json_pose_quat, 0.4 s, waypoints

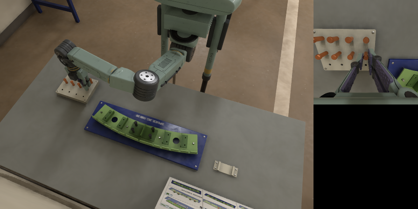R 532 -411 924, 0 0 -100, -1 100 0, 13. Base. Camera 985 176 1823, -45 -20 -87, -36 93 -3
{"arm": {"position": [0.532, -0.411, 0.924], "rotation": [0.002, 0.005, -1.000, 0.001], "gripper": 0.013}, "base": [0.000, 0.000, 0.000]}

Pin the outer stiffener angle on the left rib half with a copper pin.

{"arm": {"position": [0.533, -0.406, 0.959], "gripper": 0.008}}
